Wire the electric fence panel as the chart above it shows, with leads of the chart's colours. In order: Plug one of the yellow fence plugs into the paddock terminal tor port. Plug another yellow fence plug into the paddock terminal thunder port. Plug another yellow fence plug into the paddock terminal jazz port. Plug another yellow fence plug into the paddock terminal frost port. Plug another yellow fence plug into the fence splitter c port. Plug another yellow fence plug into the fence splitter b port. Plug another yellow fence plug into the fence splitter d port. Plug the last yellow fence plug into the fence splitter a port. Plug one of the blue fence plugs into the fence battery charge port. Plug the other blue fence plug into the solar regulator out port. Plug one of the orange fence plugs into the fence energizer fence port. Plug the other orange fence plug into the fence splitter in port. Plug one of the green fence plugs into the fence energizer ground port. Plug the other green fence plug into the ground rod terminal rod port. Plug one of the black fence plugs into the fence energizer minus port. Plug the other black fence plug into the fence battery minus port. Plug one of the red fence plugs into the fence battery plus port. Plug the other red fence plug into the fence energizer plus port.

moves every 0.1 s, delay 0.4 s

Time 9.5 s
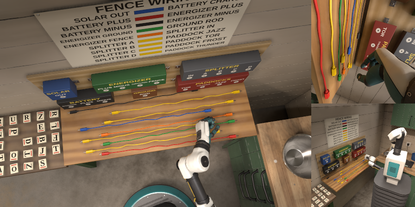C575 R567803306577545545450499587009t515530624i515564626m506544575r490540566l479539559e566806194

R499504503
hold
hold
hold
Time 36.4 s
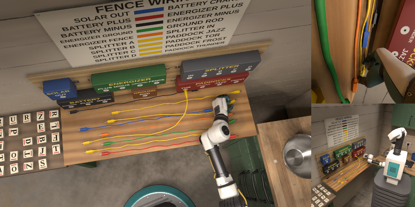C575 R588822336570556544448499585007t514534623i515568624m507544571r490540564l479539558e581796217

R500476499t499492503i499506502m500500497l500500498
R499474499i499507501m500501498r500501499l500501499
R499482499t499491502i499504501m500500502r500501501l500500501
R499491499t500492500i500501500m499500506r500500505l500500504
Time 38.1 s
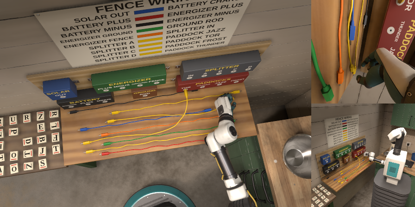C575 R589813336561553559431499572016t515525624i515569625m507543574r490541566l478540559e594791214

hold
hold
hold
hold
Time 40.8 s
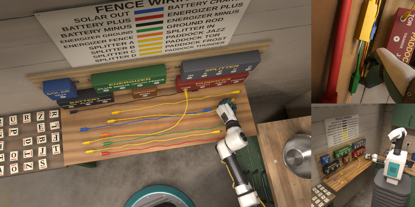C575 R590823335550550570419499559011t514529623i515567625m507543572r490541565l479540558e598789210

Rt502511497i503484495m500500497r500500497l500500498
Rm500500497r500500497l500501498
Rt502512496m500500497l500501498
Rt502513496i503483495m500500497r500501497l500501498
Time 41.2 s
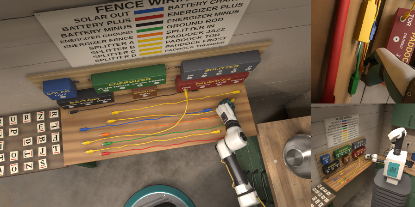C575 R590822335550550570419499559002t515536622i516562624m507543569r490540561l479540556e598789210

R501503499
Ri503483494m500501498l500501498
Rt502514495i503482493r499501499
hold
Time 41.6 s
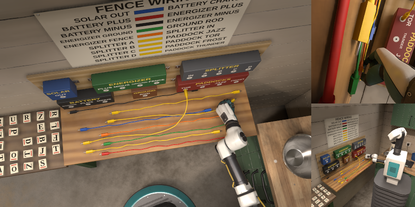C575 R590822335550550570419499559001t515536622i516562624m507543565r490540558l479541553e598789210

hold
hold
hold
hold
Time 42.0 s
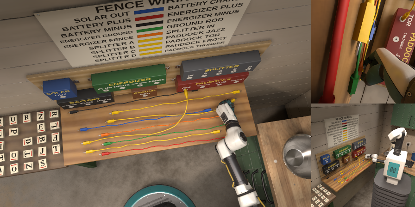C575 R589822335550550570419499559001t515536623i516561624m507544563r490542556l478542551e598789210

R501500499
R501498499
R501495500
R500493500
R499494499t500510497i501490497m500501500r500501499
Rt499505498i500495499
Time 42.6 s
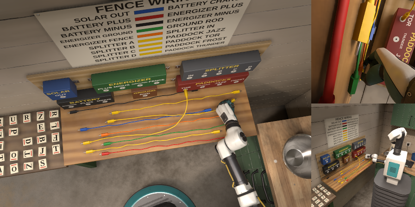C575 R590822335550551570419499559001t515536623i516561624m507544563r490542556l478542551e599789210

hold
Rr500501500
R499498500
hold
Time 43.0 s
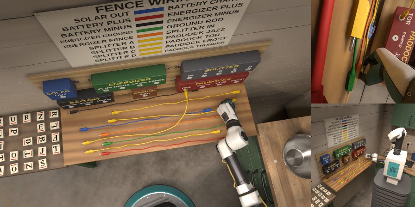C575 R590821335551551570419500559002t516535623i516560624m507545563r490542556l478542551e600788210

hold
hold
R493491501498499496500
R486484502495498492500
R481481501494495491500t500507498i501493498
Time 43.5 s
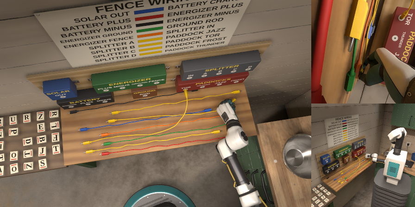C575 R590821335551551570419500559003t515535623i516561625m507545563r490543556l478542551e600788210

R481482498494491493500t500506499i501494499
R484484494494487496500
R485486491495485498500t500507498i501493498
R486487487496483500500
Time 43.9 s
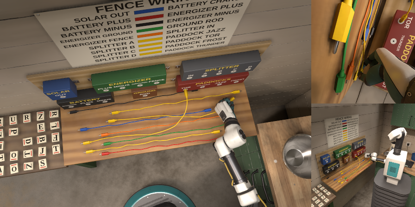C575 R586816335553550569418510556003t515535623i516560625m507545563r490543556l478542551e598789212

R486488485497482502500t500506498i501494498
R486489484497481503500t500508498i501492498
R485490484497481503500t501510497i502491497
R485490485497482504500t501512496i502489496
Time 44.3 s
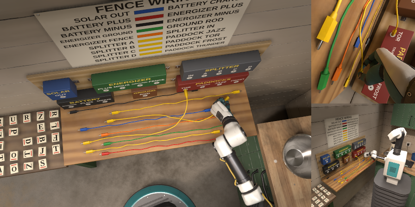C575 R579811332540553575409517537003t515535623i516560625m507545563r490543556l478542551e606782213

R485491486497482504500t501514495i502487495
R486493487497483504500t501516494i502485495
R487495488498486503500t501517493i502485494
R487497489498487503500t502518493i503484494
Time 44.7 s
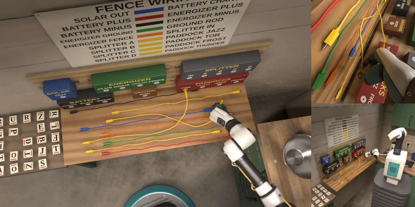C575 R573807326516557580402514510002t515535623i516559625m507545563r490543556l478542551e620764214

R486498489498487503500t501514495i502486495
R485498490498487504500t501512496i502488496
R483499491498486505500t501515495i502485495
R482499492499485506500t501514496i502487496
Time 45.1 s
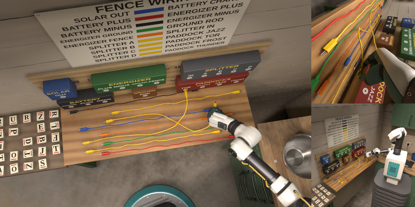C575 R567806321496560580401510488001t515536623i516559625m507545563r490543556l478542551e626746219

R483497497501486508500t501512496i502489496
R486496503502489508500t501510497i502491497
R491494512504492509500t500508498i501493498
R497491522506496511500t501507497i501494498
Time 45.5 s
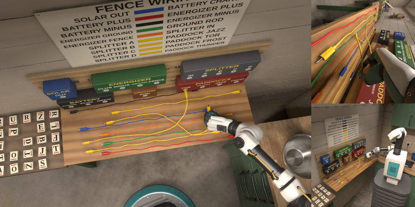C575 R559806317474560576406502466001t515536624i516560625m507545563r490543556l478542551e625747221

R501489530507500512500
R504487534508503512500
R503489527507503509500
R501494513504502505500
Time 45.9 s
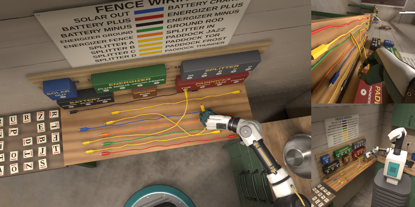C575 R556803322460552576410492457002t515536624i516560625m507545563r490543556l478542551e618760223

R500497502
hold
hold
R499499499
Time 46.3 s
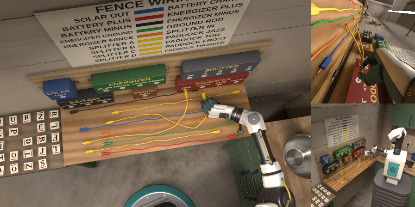C575 R557799333456539581410483459002t515536623i516560625m507545563r490543556l478542551e611767228

hold
R499499501
R498498503
R498498504
R498498505
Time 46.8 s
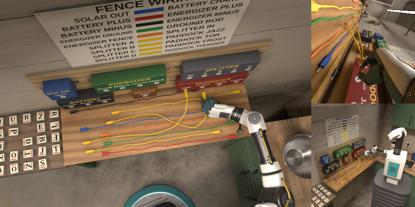C575 R557799333456539581410483459002t515536623i516560625m507545563r490543556l478542551e611767228

R498498505
R498498504
R499498503
R499498503
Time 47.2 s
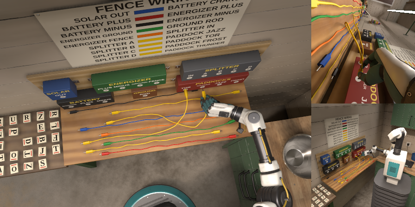C575 R557799335456539581410483459002t515536623i516560625m507545563r490543556l478542551e609768229

R499499503
R498498503
R498498503t500509498i501491498
Rt500510497i501489497
